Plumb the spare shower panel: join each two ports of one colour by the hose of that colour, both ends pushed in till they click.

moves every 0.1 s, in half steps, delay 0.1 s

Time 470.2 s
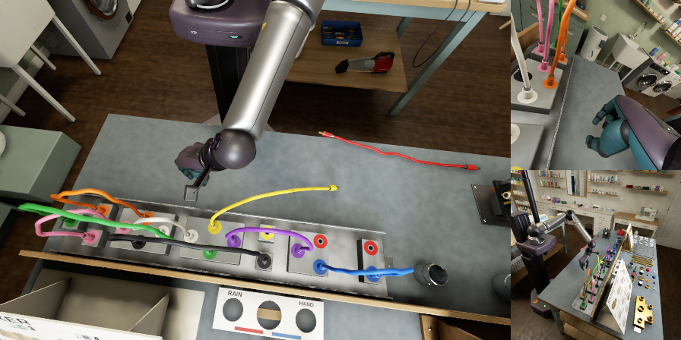C566 R463644306496600493415500553011t515528625i515566625m506543575r490540566l478539560e524546365

R474498531527560473500
R472498533523558470500
R470498532519556471500
R466496531515550473500
R463496526511538478500
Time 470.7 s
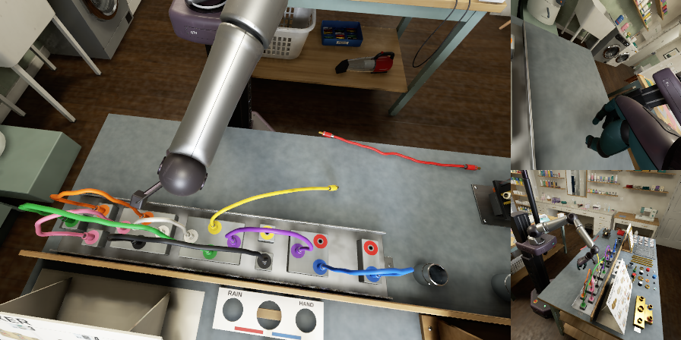C566 R458643313516598509446501584011t515528625i515566626m506543575r490540566l478539560e506547352

R464496523507524485500
R474498515504512493500
hold
hold
hold
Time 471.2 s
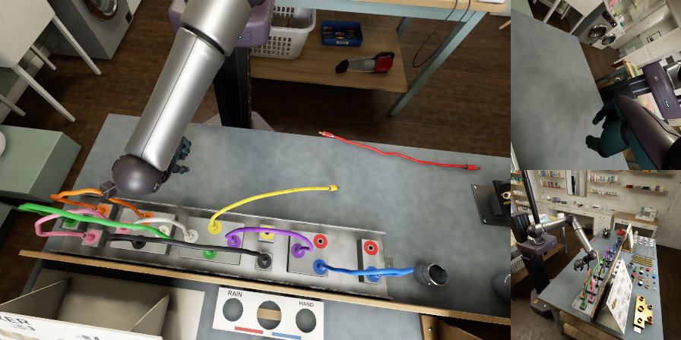C566 R453643317528595511463500593011t515528625i515566626m506543575r490540566l478539560e496546348

hold
hold
R497500503
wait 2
B500502500
B500508500
B500518500
B500528500
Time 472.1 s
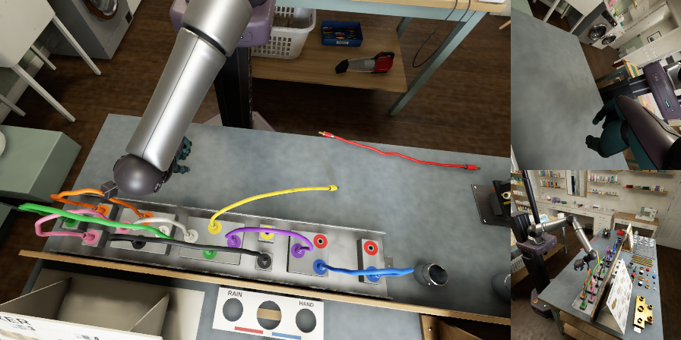C566 R454643317528595511463500593011t515528625i515566626m506543575r490540566l478539560e497546348

B500537500
B500544500
B500551500
B500556500
B500561500
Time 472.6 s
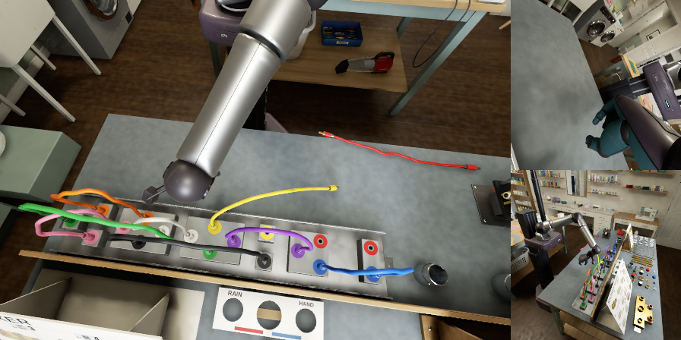C566 R477643314528595511463500593011t515528625i515566626m506543575r490540566l478539560e517546345

B500565500
B500567500
B501567500
B501567500
B500565500
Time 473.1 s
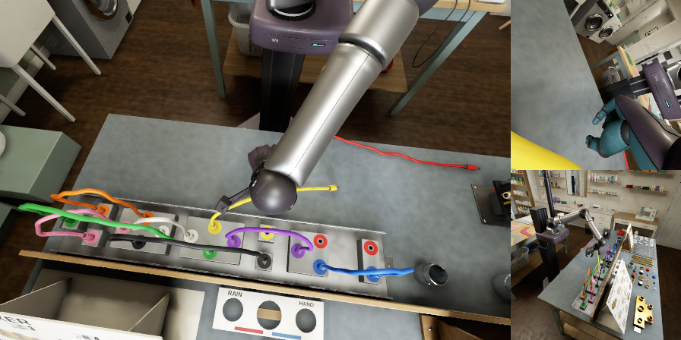C566 R513643310528596511463500593011t515528625i515566626m506543575r490540566l478539560e552546341

B500562500
B500557500
B500551500
B500544500
B500537500
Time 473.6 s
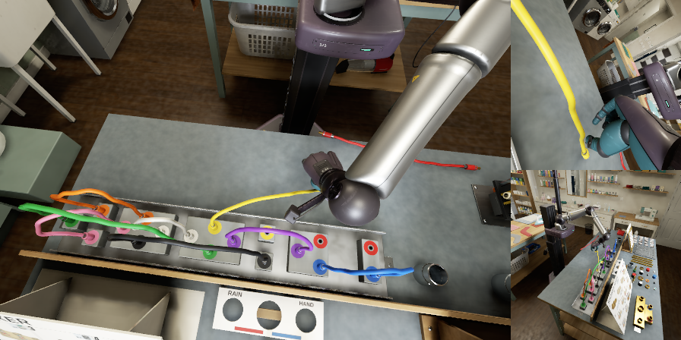C566 R544643306528596511463500593011t515528625i515566626m506543575r490540566l478539560e585546337

B500529500
B500520500
B500510500
hold
hold
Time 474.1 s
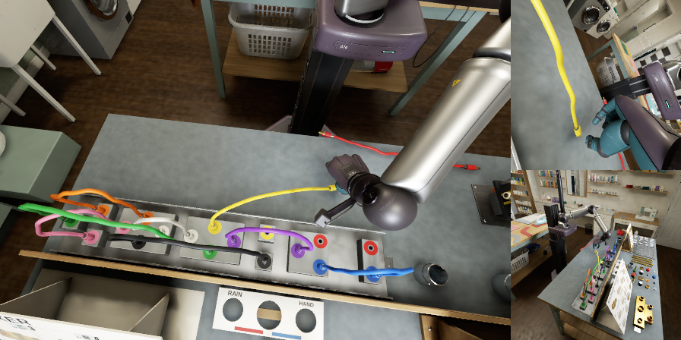C566 R556643304528596511463500593011t515528625i515566626m506543575r490540566l478539560e598546335

hold
hold
hold
hold
hold
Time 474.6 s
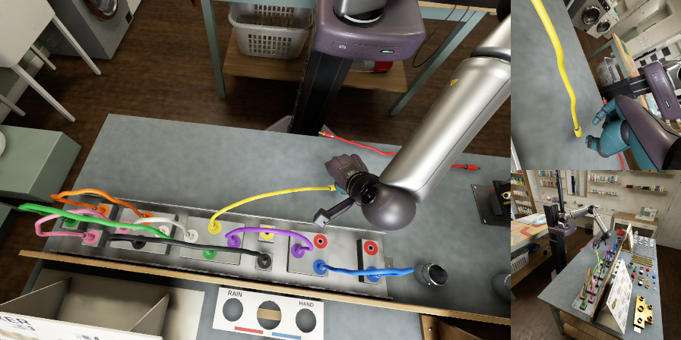C566 R555643304528596511463500593011t515528625i515566626m506543575r490540566l478539560e598546335

hold
R501516506500504502500
R502534509499506504500
R502554511499508504500
R502560509499510504500
R500554508499508504500
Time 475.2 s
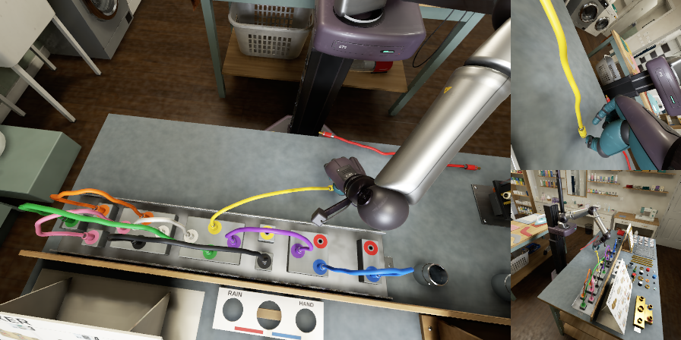C566 R556649305526596510466500594011t515528625i515566626m506543575r490540566l478539560e599549334

R501540506
R499522504
hold
R498502502
hold
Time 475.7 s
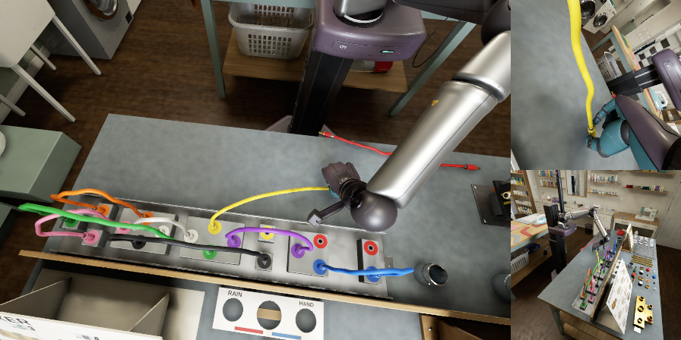C566 R556656306525596508469500595011t515528625i515566626m506543575r490540566l478539560e598554333

Rt500507500i500495500
hold
Rt500507500i500494500
Rt500506500i501494500
Rt500507498i501493498m500500499r500500499
Rt502519493i503482493m500500497r500500497l501500498
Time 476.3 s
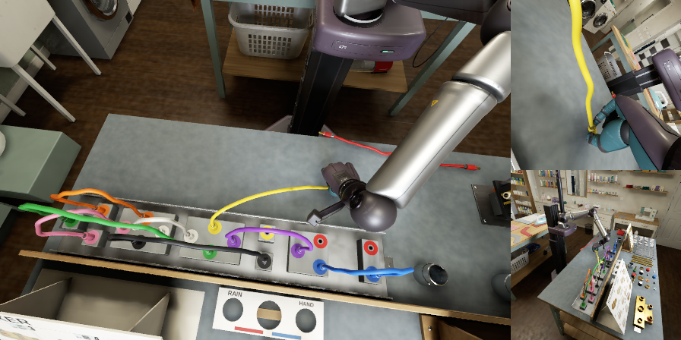C566 R556656306525596508469500595003t515534625i515561626m506543574r490540566l478539560e598554332

Rt503529486i505472486
Rt504531485i506471485m500500497r500500497l501501497
Rt504531485i506470485m500500497r500500497
Rm500500497r500500497l501500497
Rt505531486m500500497r500500497l500500498
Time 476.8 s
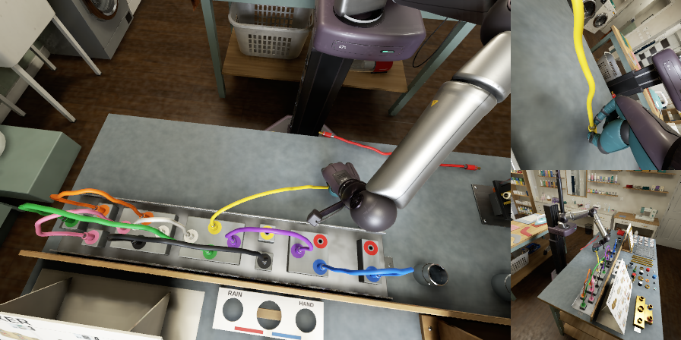C566 R556656306525596508469500595001t514536624i516560625m506544570r490540562l479540557e598554332

Rm500500497r500500497l500500498
Rm500500497l500500498
Rm500500497r500501497l500501498
hold
Rm500500497l500501498
hold
Rm500501498r499501499
R498486502498498502500t505529487i506472487l500501499
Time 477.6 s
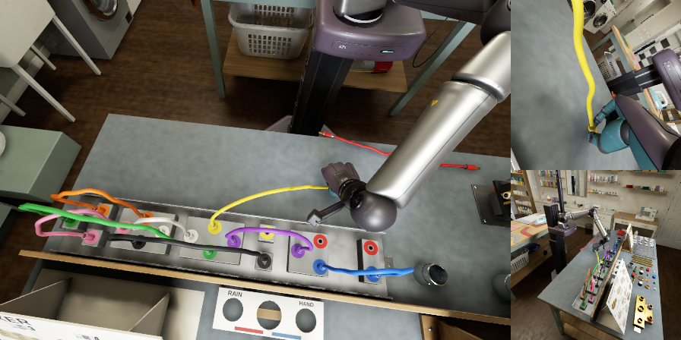C566 R556656306525596508469500595001t515535624i516560625m506544564r490541557l478541552e598554332

R494464499497496505500
R482446490494492515500t504528488i505473488r500502499
R464442477490488526500t504527488i505474488
R450450468486484536500t504527489
R443462462482480541500t504526489
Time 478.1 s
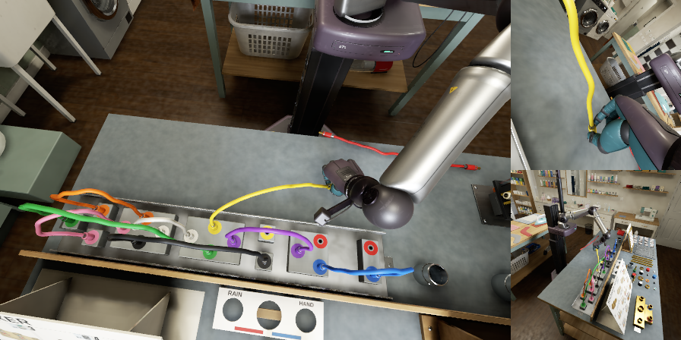C566 R552648303514599505464500593002t515536624i516560625m506545563r490543556l478542551e601550335

R441472462480478543500
R443478464480478545500
R444480467478480544500
R446482467476480542500e551534518
R444484467475478539500
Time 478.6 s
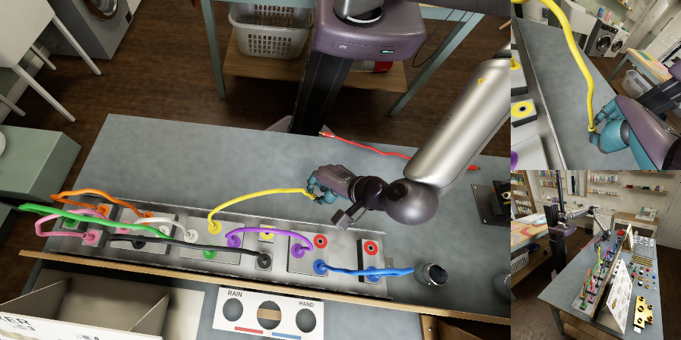C566 R539643294483598490450500587002t515536624i516560625m506545563r490543556l478542551e611552338

R443486464475478539500
R439486463473478539500
R435488460471480538500
R428492455472480535500
R422496447475484529500
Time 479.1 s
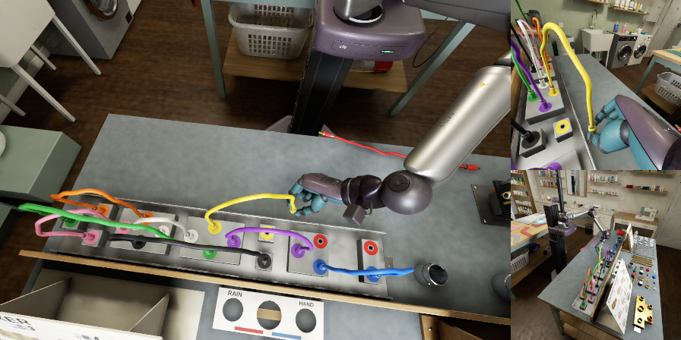C566 R525639285460585467437500578002t515536624i516560625m506545563r490543556l478542551e619561341

R426504448483488521500
R438510457
R459512472
R478508487
hold
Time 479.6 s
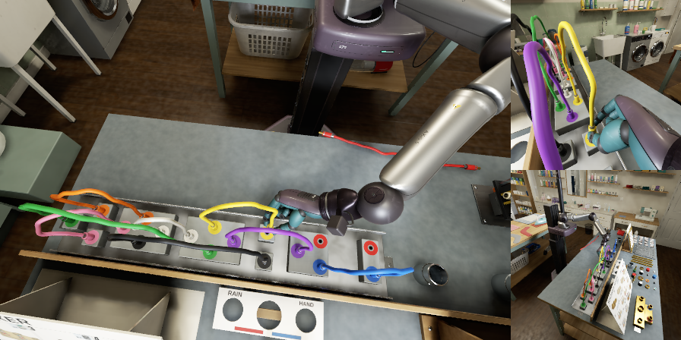C566 R512641274453576456432500573002t515536624i516560625m506545563r490543556l478542551e614571337

hold
hold
R497506505
R495512505
R495514505
R497514503
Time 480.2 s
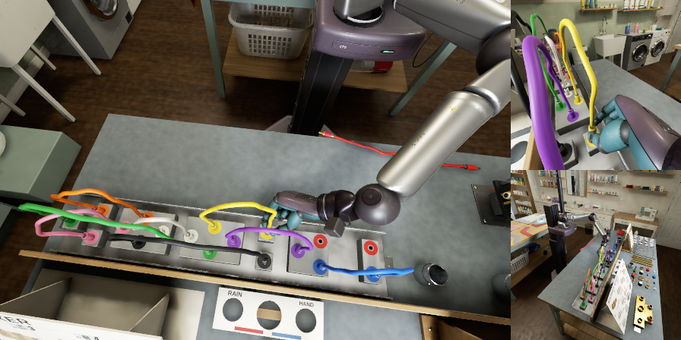C566 R511642274453576456432500573002t515535624i516560625m506545563r490543556l478542551e613572337

R497512503
R499510504
R498508502
R500508502
hold
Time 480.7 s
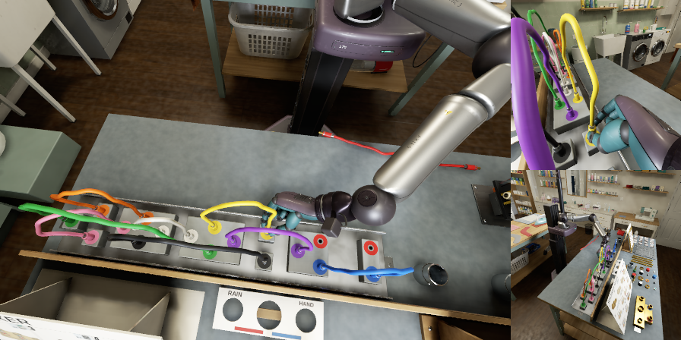C566 R511644275453576456432500573002t516535624i516560625m506545563r490543556l478542551e613574337

hold
R500498502
R498492502
R498486502
R498482502
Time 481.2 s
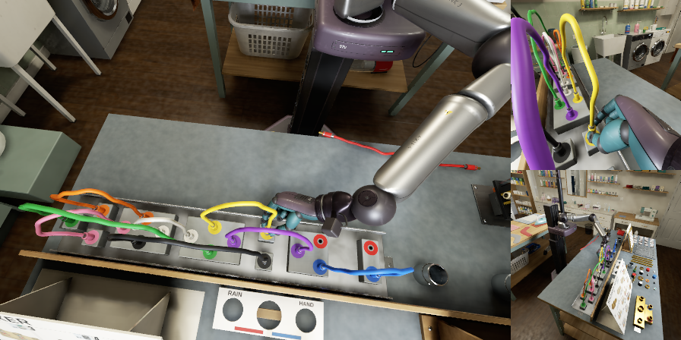C566 R511644274453576456432500573002t516535624i516560625m506545563r490543556l478542551e613574337

hold
hold
hold
hold
hold
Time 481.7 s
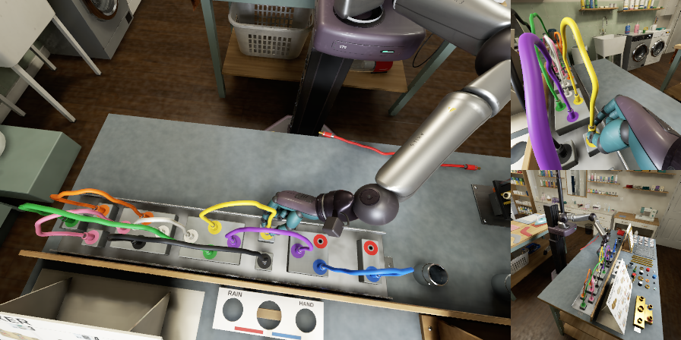C566 R511642274453576456432500573002t516535624i516560625m506545563r490543556l478542551e613572337

hold
R501502504
R503504505
R503508505
R499510504
R497510503
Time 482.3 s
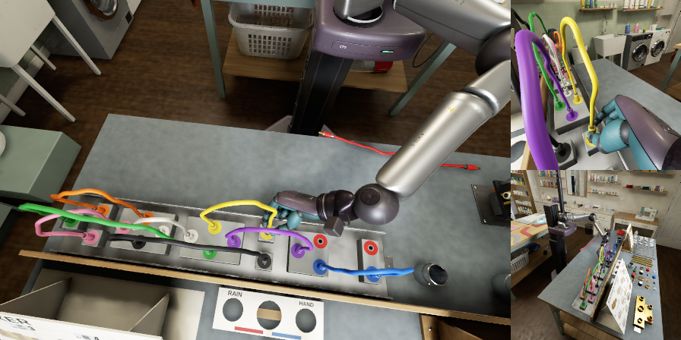C566 R511643275453576456432500573002t516535624i516560625m506545563r490543556l478542551e614572337

R497510503
R498508502
R500508502
hold
hold
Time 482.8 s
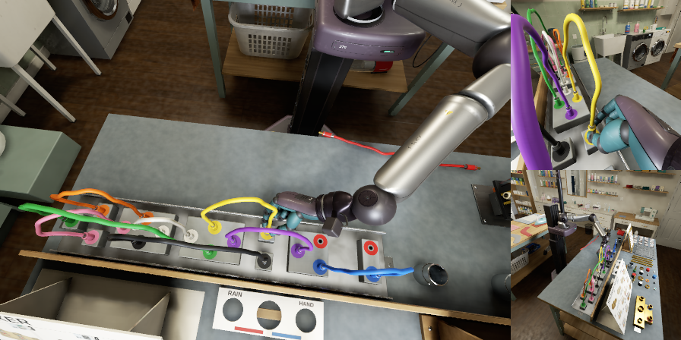C566 R511645275453576456432500573002t516535624i516560625m506545563r490543556l478542551e613574337

hold
R498506498
R497510495
R499514496
R499516496
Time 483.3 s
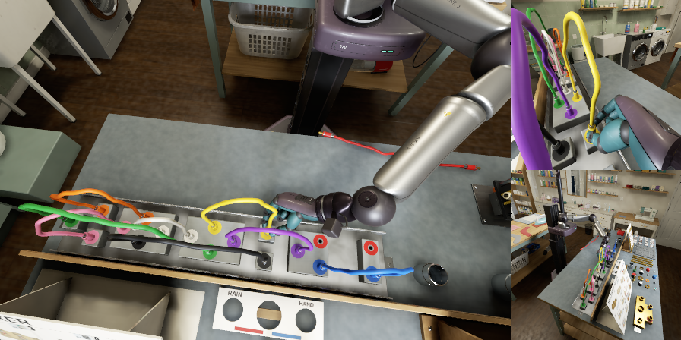C566 R511645274453576456432500573002t517535624i516560625m506545563r490543556l478542551e613575337

hold
hold
R500508500
hold
hold
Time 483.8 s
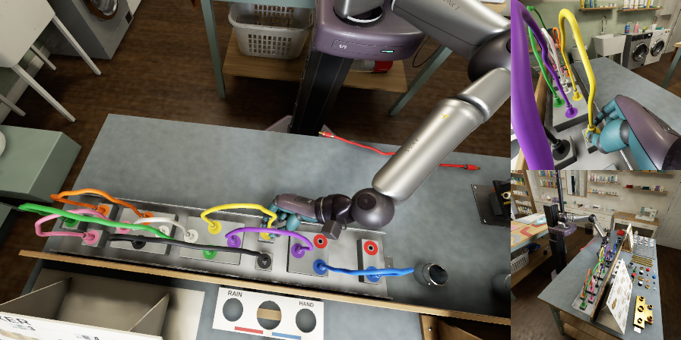C566 R511646274452576456432500573002t517535624i516560625m506545563r490543556l478542551e613576336

R500514498t503535483i507466482
R500518498t503537481i507464480
R500524498
R500526498i508463479
R500530498t502537480
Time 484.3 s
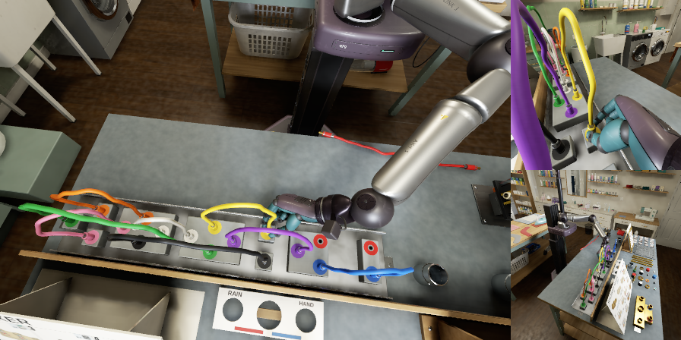C566 R511647274452576456432499573001t518536624i516559625m506545563r490543556l478542551e613576336

R500530498
hold
R500526498
hold
hold
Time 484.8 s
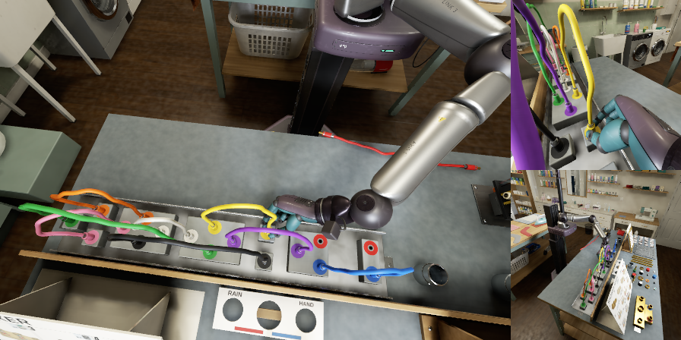C566 R511649274452576456432499573001t519536624i516560625m506545563r490543556l478542551e613578336

R498512500
R498500502t500529487i505471486
R497494503t500510497i502490497
R499490504t500499500i500501500
Rt500498500i499503500
R501490506t500496500i499505500
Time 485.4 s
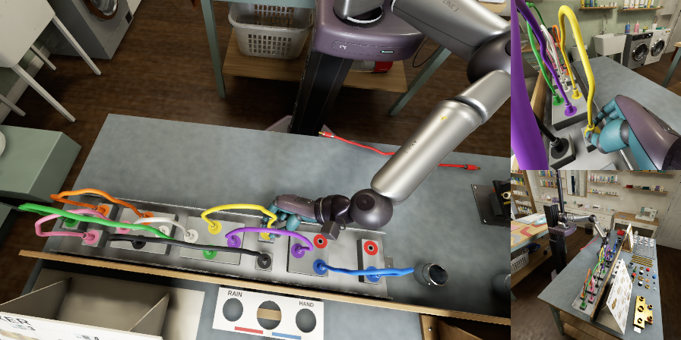C566 R511648274453576456432500573004t518534625i516561626m506545563r490543556l478542551e613576336

R515488522t499490499i499509499m500498503r500498504l500498504
R530486540500498500500t498491500i500507500m500497505r500499503l500499503
R536484558508486494500t498494500i500503500m500500506r500498507l501498506
R530482566515472487500t498499500m500500506r500500504l501500503
R517484568523460481500m500501506r500500504l500500503
